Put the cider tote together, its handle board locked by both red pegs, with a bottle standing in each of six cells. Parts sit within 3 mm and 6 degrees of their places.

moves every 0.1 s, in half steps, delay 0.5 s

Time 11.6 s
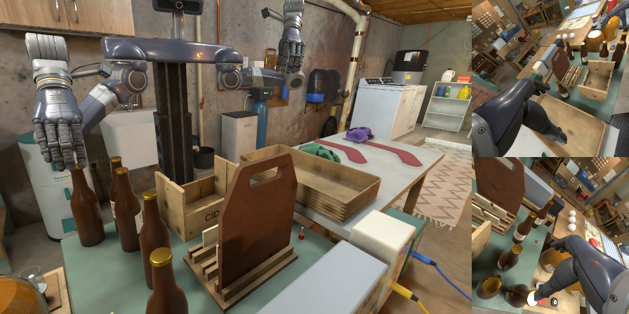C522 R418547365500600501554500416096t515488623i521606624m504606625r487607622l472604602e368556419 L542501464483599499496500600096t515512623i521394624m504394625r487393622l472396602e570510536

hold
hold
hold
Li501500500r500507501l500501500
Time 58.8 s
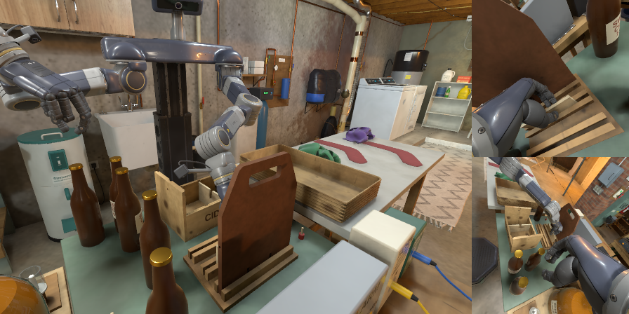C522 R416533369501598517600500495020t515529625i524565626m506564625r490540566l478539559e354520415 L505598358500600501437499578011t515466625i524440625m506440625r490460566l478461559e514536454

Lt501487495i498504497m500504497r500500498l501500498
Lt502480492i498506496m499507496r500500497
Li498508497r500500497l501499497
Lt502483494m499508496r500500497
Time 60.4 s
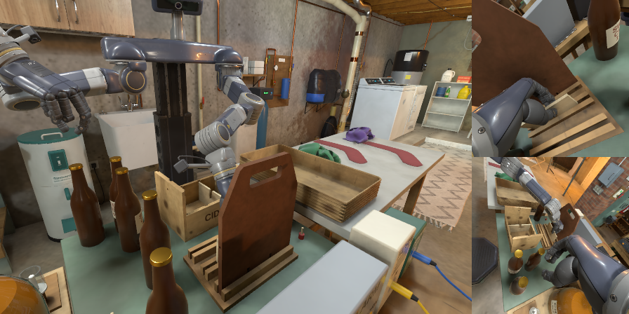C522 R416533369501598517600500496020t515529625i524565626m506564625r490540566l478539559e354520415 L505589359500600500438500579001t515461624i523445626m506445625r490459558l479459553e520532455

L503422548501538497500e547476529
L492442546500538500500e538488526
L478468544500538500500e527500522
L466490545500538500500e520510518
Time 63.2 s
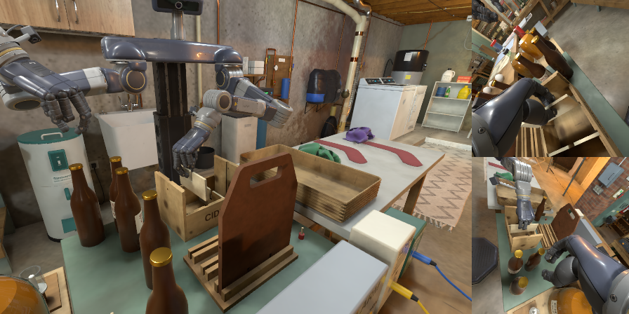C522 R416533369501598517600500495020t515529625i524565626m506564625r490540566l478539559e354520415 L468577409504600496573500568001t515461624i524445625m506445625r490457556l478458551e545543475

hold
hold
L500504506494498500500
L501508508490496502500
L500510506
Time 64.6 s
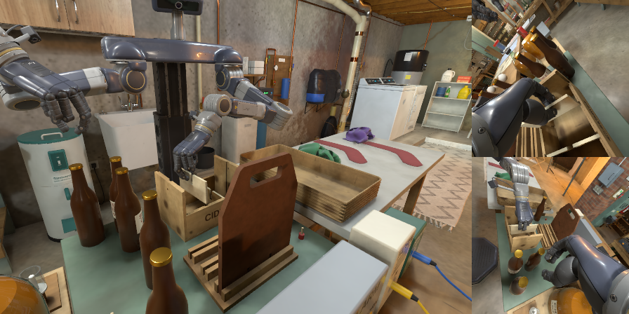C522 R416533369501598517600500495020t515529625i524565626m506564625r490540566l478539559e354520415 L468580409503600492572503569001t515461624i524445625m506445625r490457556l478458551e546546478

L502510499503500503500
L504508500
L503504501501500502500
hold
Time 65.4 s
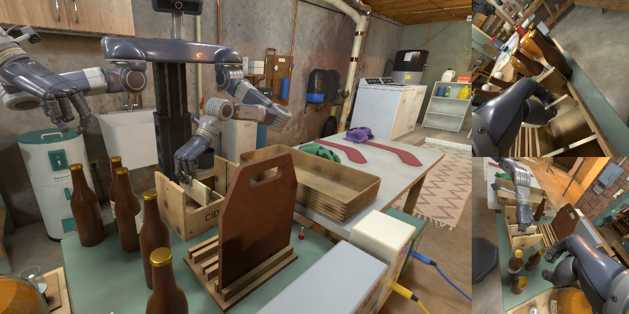C522 R416533369501598517600500495020t515529625i524565626m506564625r490540566l478539559e354520415 L469583409500600495572503569001t515461624i524445625m506445625r490457556l478458551e545548479

L500536504
L500550504t503484494i497509496m500508497e495518510
L501554504
L501550504
L501542504
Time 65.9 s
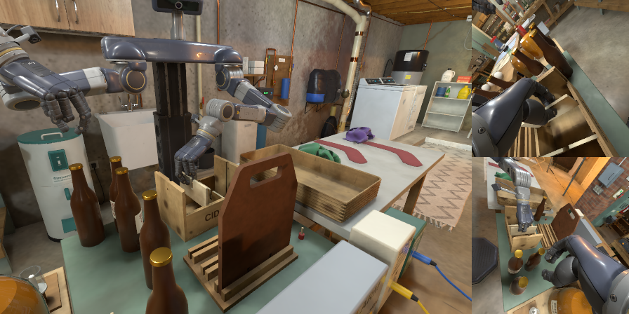C522 R416533369501598517600500495020t515529625i524565626m506564625r490540566l478539559e354520415 L468583409499600495572504569001t515461624i524445625m506445625r490457556l478458551e545549479

L501524502
L499508503
hold
hold
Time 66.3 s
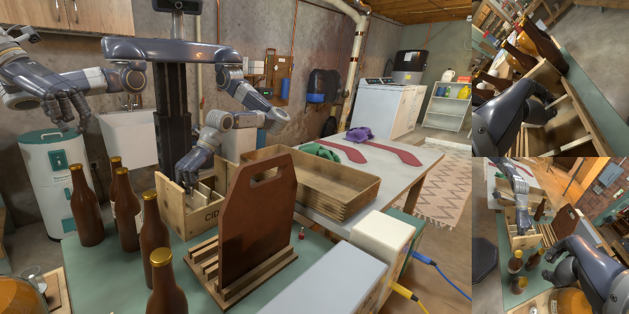C522 R416533369501598517600500495020t515529625i524565626m506564625r490540566l478539559e354520415 L468595409500600496572503569001t515461624i523445625m507445625r490457556l478458551e544553482

Lt501492497i499505498m499504498
L501500502t501500500i500501500m500501500
Lt500501500i500498500m500498500
Lt500502500i500497500m500497500
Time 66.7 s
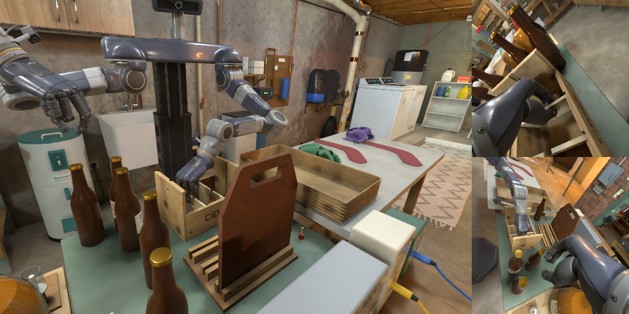C522 R416533369501598517600500495020t515529625i524565626m506564625r490540566l478539559e354520415 L468599409500600495572504569002t515462624i523445625m506445625r490457556l478458551e543555483

Lt500503500i500496500m500496500
Lt500508500i500492500m500492500r500501502l500501501
Lt500507500i500494500r500503503l501503503
Lm500496500r500502506l500501504
R503498503500502500500t500498499i500502499m500503500 L501496504i501498500m500498500r500501504l500501503
R524498491506508498500t500493499i500507499m500507500 L501474504t500507500i501492501m500493500r500500503l500501506
R551500477511514494500t500493500i500506500 L505446502500498500500t500507500r500500502
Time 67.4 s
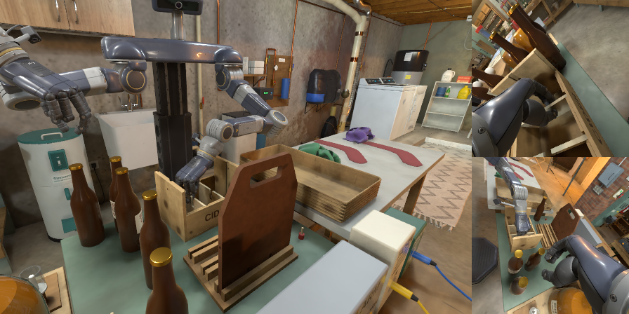C522 R416533369501598517600500495020t515529625i524565626m506564625r490540566l478539559e354520415 L468600409500600495572503569011t515466625i523440625m507440626r490458556l478458551e543555483

R577500465514522493500 L525432499500490506500i500494500r500500502e521474499
R591502457518526491500 L549430494501478515500r500500502e530480518
R597500457517528489500 L564436493503472518500r500500502
R597500457517530489500e556498462 L569444496503470518500r500500502
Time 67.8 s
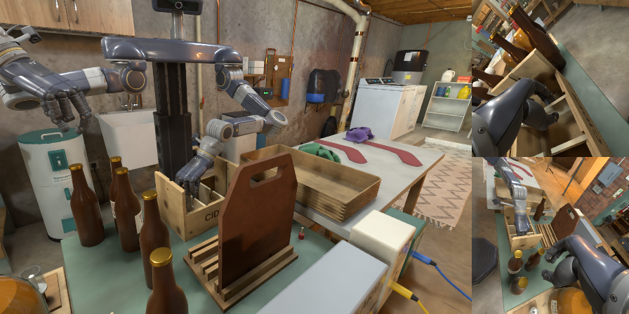C522 R419533367503598520600499491028t515526624i524568625m506568625r490540566l478539559e355520414 L469596409500600495572504569026t515473624i524432626m507432626r490460562l478461557e544554483

R595500456520530490500e559496465 L571450495503470518500r500500502
R595500456519530489500e562496466 L570450493501470519500
R596502455517530489500e563496470 L570450493501470521500
R595502456518530491500 L571452495503470520500
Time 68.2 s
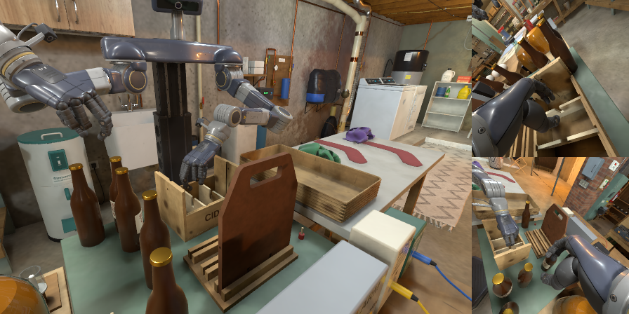C522 R440534358515594532596495472034t515522625i524571626m506571625r490540566l478539559e366520405 L479581407490599496558509581034t515477624i524429625m507429626r490460564l478461559e549551486

R595502456519530489500 L573452494503470518500
R596502455519530489500 L572450492501470519500
R596502455517530489500 L569452489501470519500
R595502458517530489500e580486485 L565456484503470520500
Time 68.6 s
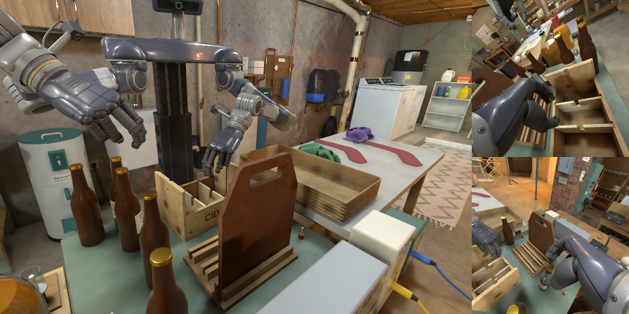C522 R458534349528587540588494453034t515522625i524571626m506571625r490540566l478539559e379519398 L492572406478597493539515591034t515477624i524429625m507429626r490460566l478461559e554551495

R591512470516526492500e574494493 L559458476503468520500
R587524487512522493500e565510497 L556460468503468518500
R568534504509514495500e541522502 L552464461501470519500
R542536516e514522503 L548464456501470519500
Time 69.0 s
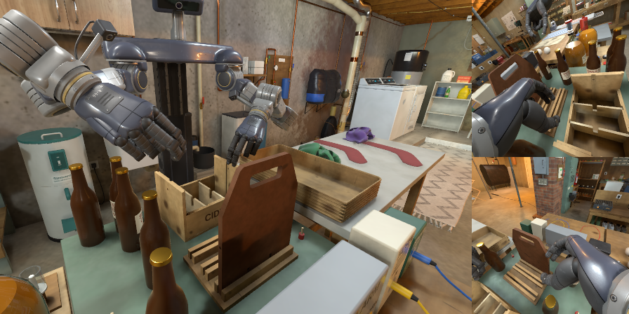C522 R480534339543578545575496434034t515522625i524571626m506571625r490540566l478539559e395519393 L508561403466593488515518597034t515477624i524429625m507429626r490460566l478461559e557550500

R519522516499502498500e501516502 L545466455503470518500e504476475
Re501508502 L544464453503470518500e501472474
L546464453501468519500e496476474
L547468455501468519500e496476472
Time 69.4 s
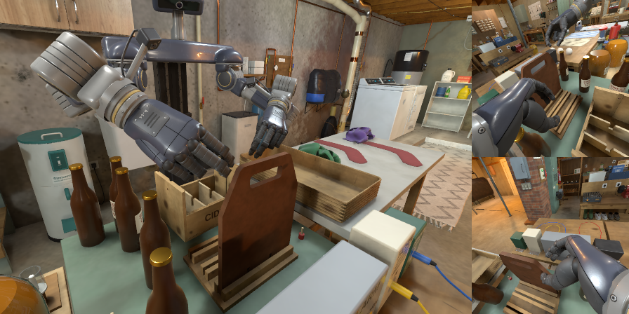C522 R499539335554571545564501423034t515522625i524571626m506571625r490540566l478539559e408520393 L520552395455587481489516598034t515477624i524429625m507429626r490460566l478461559e558547499

L547466455501470519500
L545468455501470519500
L533482451503470518500
L518498446501474515500
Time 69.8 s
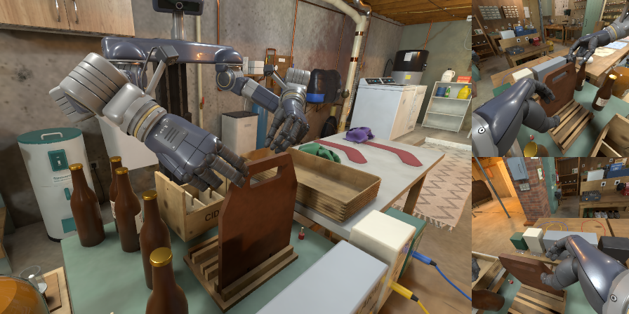C522 R502542336555570545563500422034t515522625i524571626m506571625r490540566l478539559e407522393 L530545384448581471464510593034t515477624i524429625m507429626r490460566l478461559e558542494

L496516455501484508500
L479526472
L481520488498498501500
L493508498
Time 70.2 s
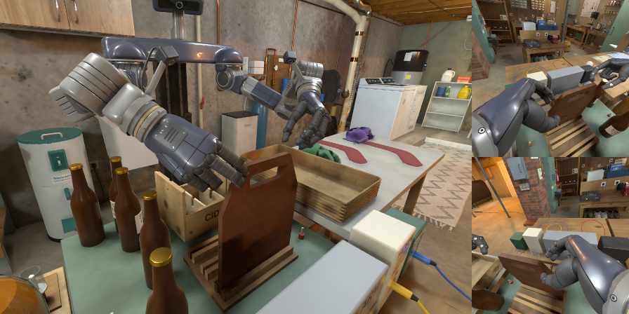C522 R502542336555570545563500422034t515522625i524571626m506571625r490540566l478539559e407522393 L540538373445573460443502582034t515477624i524429625m507429626r490460566l478461559e557537487

hold
hold
hold
hold
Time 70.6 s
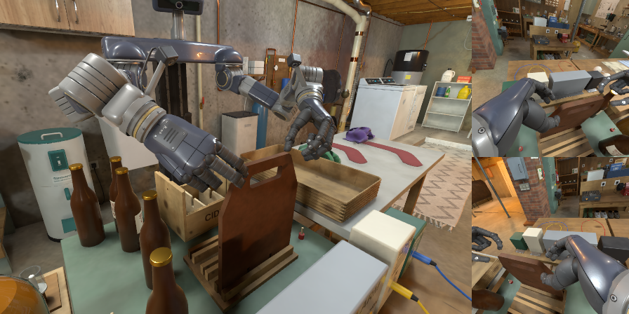C522 R502542336555570545563500422034t515522625i524571626m506571625r490540566l478539559e407522393 L538542365445571456437499578034t515477624i524429625m507429626r490460566l478461559e553537482

hold
hold
R497500503 L498498505
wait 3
R509512512t500506500i500494500m500496500 L490512495t500495500i500504500m500506500e497498493
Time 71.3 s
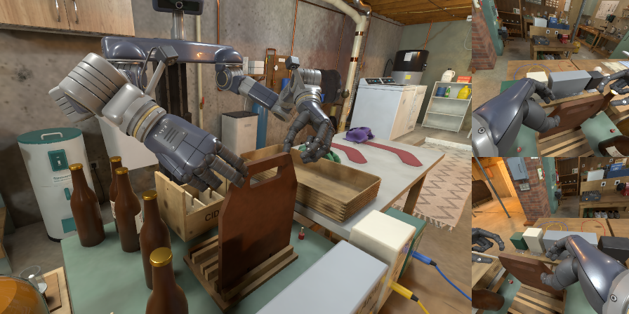C522 R502542336555570545563500422034t515522625i524571626m506571625r490540566l478539559e407522393 L538543365445571456437500578034t515477624i524429625m507429626r490460566l478461559e553538482

R516524520 L478524487
R519530521t500506500i500494500m500496500 L475526484t500495500i500504500m500506500
R515526516498502501500t500505500i500494500m500495500 L478524487t500495500i500505500m500506500
R509516512t500505500i500494500 L485514495t500496500m500506500
Rt500505500i500494500m500495500 Lt500496500i500505500m500506500
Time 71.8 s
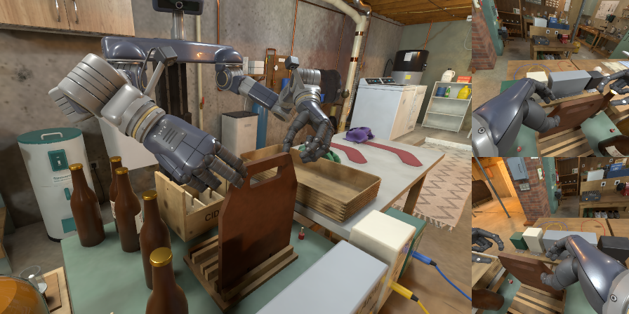C522 R502543336555570545563500422034t515522625i524571626m506571625r490540566l478539559e407523393 L537543365445571456437500578034t515477624i524429625m507429626r490460566l478461559e553538482

Rt500505500i500493500m500495500 Lt500496500i500505500m500506500
Rt500505500i500493500m500495500 Lt500496500i500505500m500506500
Rt500501499i500493499m500495500 Lt500496500i500505500m500506499
R500498504t500500499i499499499m500495500 Lt499500500i500505500m499501499
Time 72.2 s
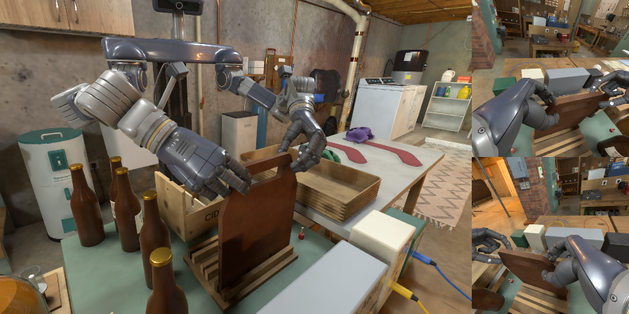C522 R505549340555571544563500422020t515529625i524563626m506565625r490540566l478539559e407527393 L532549361445571456437500578020t515471624i524434625m507437626r490460566l478461559e551539480

Rm500495500 Li500505500
Ri499500499m500495500 Lt500500499i500505500
Rt501506499i499495499m500499499 Lt500496499i500501499m500502499
Rt502514496i499492498m500496497r500501498l501500498 Lt501488497i499503498m500505498r500500499l501499499
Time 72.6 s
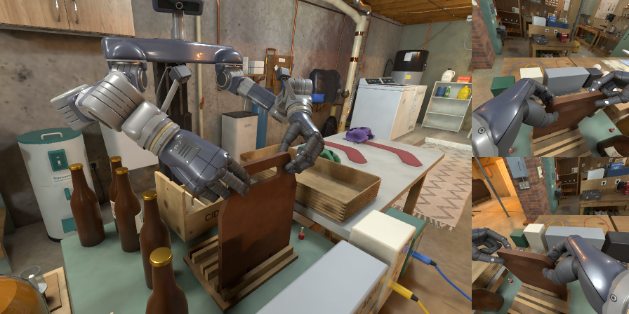C522 R505549340555571544563500422010t515533625i525557627m506559625r490540566l478539559e407527393 L532549362445571456437500578011t515468625i524440625m507443626r490460566l478461559e551539480

Rt502520494i498490497m499494496r500500497 Lt502481495i498506497m500508497r500500497l501499497
Rt502520493i498490496m499492496l501501497 Lt502479493i498509497m499509496
Ri498489496r500500497 Lr500500497
Rr500500497l500500498 Lm499510495r500500497l501500498
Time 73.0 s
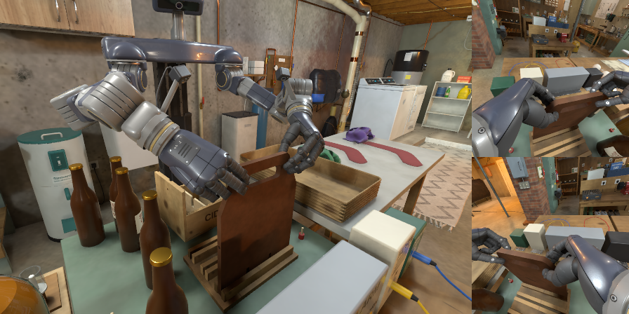C522 R505549340555571544563500422010t515531625i523556625m506555626r490540566l478539559e406527393 L532549361445571456437500578010t515469625i524445626m506443625r490460566l478461559e551539480

Rl500500498 Li498509496l501499498
Rr499500497l500500498 Lr500500497l500499498
Lr500499497l500500498
Rr500500497l500501498
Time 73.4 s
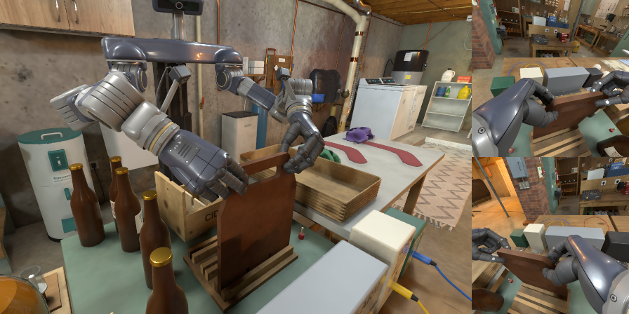C522 R505549340555571544563500422007t515533624i524555626m506555625r491540563l479540556e406527393 L532549361445571456437500578007t515466624i524444625m506444625r490460563l479460557e551539480

Li498509497r500499497l500499498
hold
Ri497488495r500501499l500501498
R502498506 Lt501481493r500499499l500499499
hold
R500484504r499501499 L501484502
R500458504 L501460502r499499499
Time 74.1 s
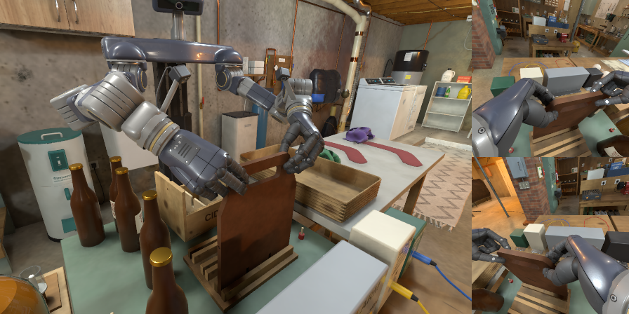C522 R505549340555571544562500422007t515533624i524555626m506555625r490540558l478541552e406527393 L532549361445571456437500578007t515466624i524444625m506444625r490459557l478459552e551540480

R495432510501500502500 L495432510500500500500
R486416525503498501500r500502499 L486416525503500501500e511456494
R476412539503498503500 L474412540503498503500e515456501
R468418552504498505500e463456499 L465418554504498505500e515466507
R463424561506496504500e460460502 L463424561507498506500e514470508
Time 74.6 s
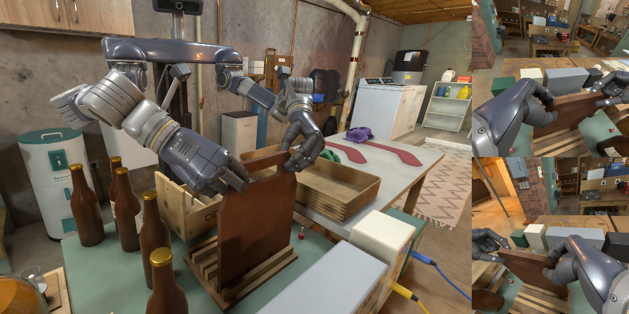C522 R506546340555571544562500422007t515533624i524555626m506555625r490541557l478542551e407525393 L532545361445571456437500578007t515466624i524445625m506444625r490458556l478458551e551538479

R463426561507496506500e463462505 L462426563507498506500e513464506
R463430561507498506500e466464506 L460430564507500506500e510466505
R460434564508496505500e465466509 L459434567507500506500e511464507
R458444569508496505500e462468512 L456442572509498507500
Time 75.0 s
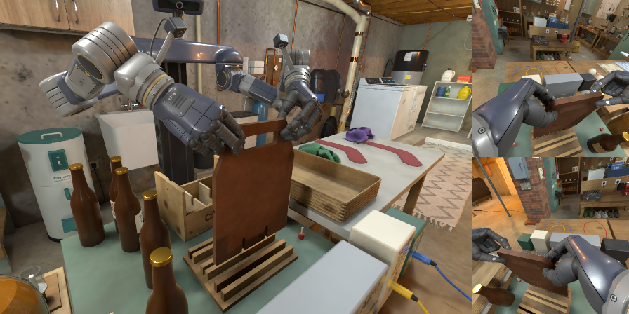C522 R501528347553571546563503422007t515533624i524554626m506555625r490543556l478542551e400516393 L528528369444571457436497577007t514466624i524445625m506444625r490457556l478458551e554529480

R453454575507496508500 L452454578509498507500
R451468580509496507500 L448468584509498507500
R450482583508496505500 L447482586509498507500e509488514
R449494581508496505500 L446492584509498507500e509490514
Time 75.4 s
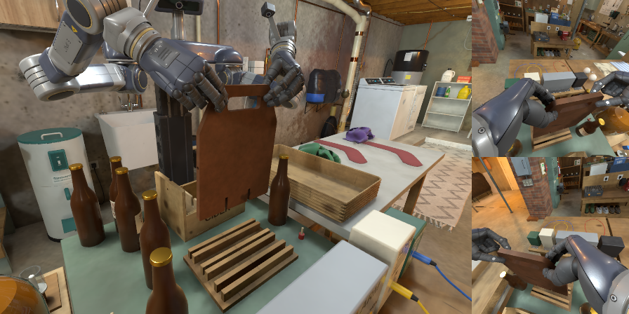C522 R493513360549571551564510424007t515533624i524554626m506555625r490543556l478542551e390508394 L519513382442570459435490576007t514466624i524445625m506444625r490457556l478458551e557522482

R451500580509496507500 L448500584507498508500t503481493
R462512563507496506500 L459514567507500506500
R479528536 L478530538506500504500
R493530515503498501500e489516504 L493530515
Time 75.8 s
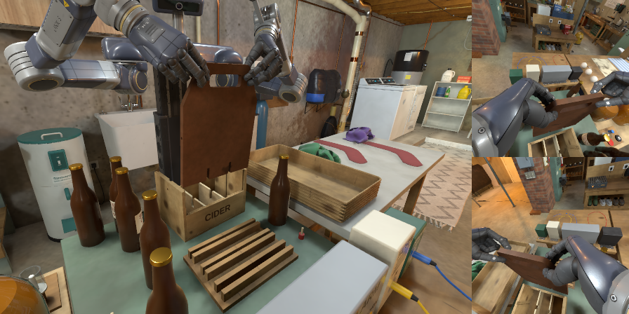C522 R482506378545570556565518426007t514533624i524554626m506555625r490543556l478542551e379504398 L508506400439570462434482573007t514466624i524445625m506444625r490457556l478458551e559517484

R500516504 L500516504
hold
Rt504519494i497488495m500493497
hold
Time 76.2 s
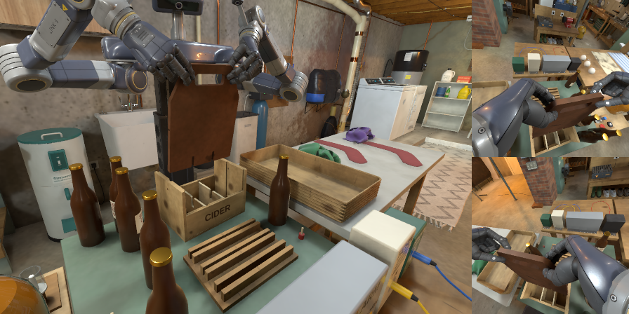C522 R473509391541569559565523428007t514533624i524554626m506555625r490543556l478542551e370507402 L499509414437569464434477571007t514466624i524445625m506444625r490457556l478458551e561519486

hold
hold
hold
Lt504480494m500510495
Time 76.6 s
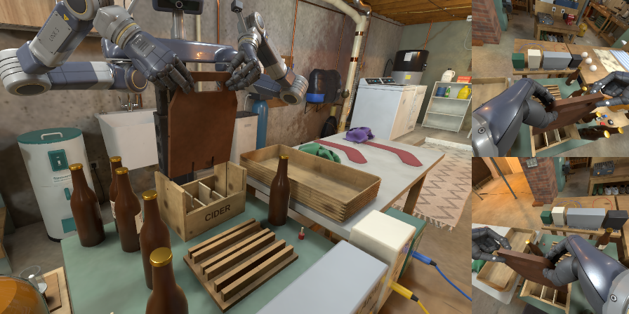C522 R473512391541569560565524428007t514533624i524554625m506555625r490543556l478542551e369508403 L499511414437569465434476571007t514467624i524445625m506444625r490457556l478458551e561521487

hold
R499500503500498500500 L498500505
R499502503 L496502506500498500500
R499504503500498500500 L497504503
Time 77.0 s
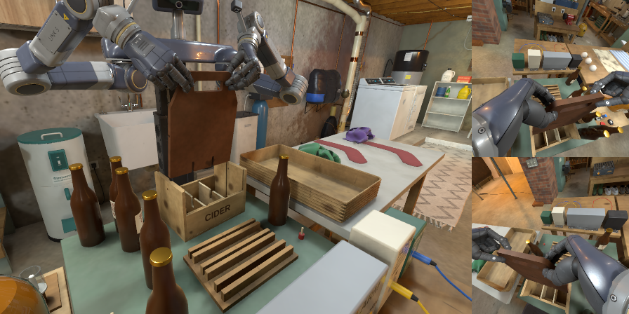C522 R473511391541569560566524428007t515532625i524554625m506555625r490543556l478542551e369508403 L499511414437569465434476571007t514467624i524445625m506444625r490457556l478458551e561520487

R501504502 L499502503
R504504500t504521493m500494497 L502504499
R504504499 L504504499
R504506499 L504506499
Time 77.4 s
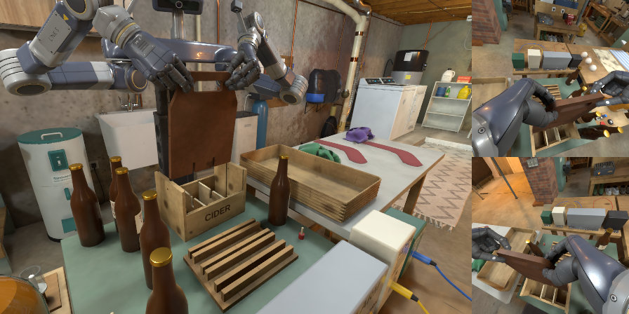C522 R473512391540569561566524429007t515532625i524553625m506555625r490543556l478542551e370508403 L498512414437569465434476571007t514467625i524445625m507444625r490457556l478458551e561521487

R504508500 L504508499
hold
hold
hold
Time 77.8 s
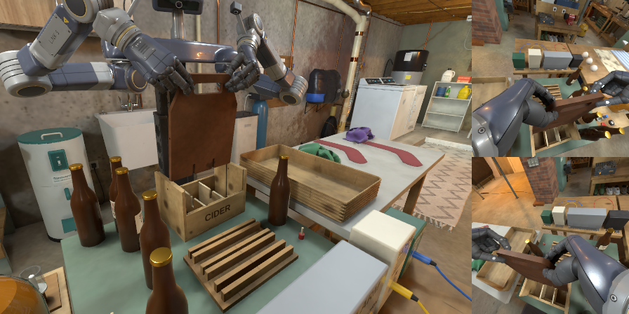C522 R474513390540568561567524429007t515532625i524553625m507555625r490543556l478542551e370509402 L499513413437569465434476571007t515467625i524445625m507444625r490457556l478458551e561521487

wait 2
R498500507 L498500505
R495494510 L496494506
R496490512499502503500 L496490506500502500500
R495486510 L498486507
